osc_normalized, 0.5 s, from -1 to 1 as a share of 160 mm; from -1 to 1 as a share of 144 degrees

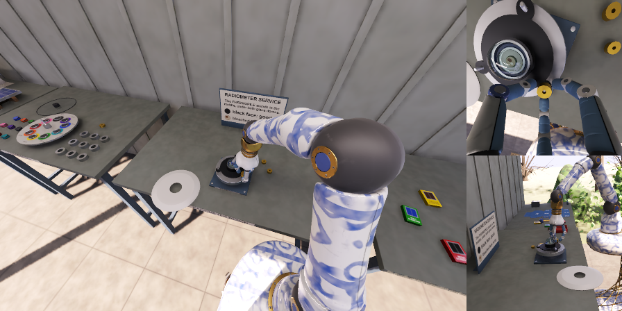R 433 250 86, 5 10 -99, -22 -97 -11, 30, tips 0 -23 147, 20 11 147, -20 12 146. Base. Head 17 48. Camera 15 174 673, 64 19 -74, 29 -96 0

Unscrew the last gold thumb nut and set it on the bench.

[-0.001, -0.003, -0.003, -0.009, -0.015, 0.155, 0.91, 0.000, 0.038, 0.002, -0.043, -0.024, 0.000, 0.029, -0.017, -0.001, 0.000, 0.000, 0.000, 0.000, 0.000]
